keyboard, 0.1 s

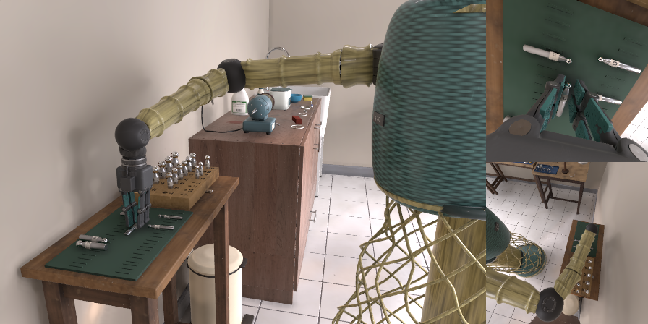R -288 479 979, -2 100 -4, 97 1 -25, 19. Camera 510, 0 31 95, 100 0 0

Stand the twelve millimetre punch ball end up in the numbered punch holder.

> f1
